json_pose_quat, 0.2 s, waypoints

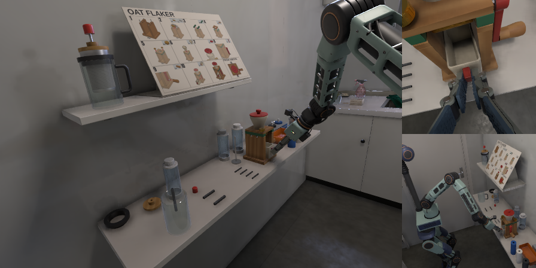R 558 -354 64, 63 0 -78, 1 -100 1, 11. Base. Camera 137 460 480, 71 -62 -33, -68 -73 -11
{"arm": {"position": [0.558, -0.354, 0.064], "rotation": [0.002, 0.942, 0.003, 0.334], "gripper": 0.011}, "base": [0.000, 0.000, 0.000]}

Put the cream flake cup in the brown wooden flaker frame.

{"arm": {"position": [0.567, -0.353, 0.064], "rotation": [0.003, 0.942, 0.003, 0.336], "gripper": 0.000}}
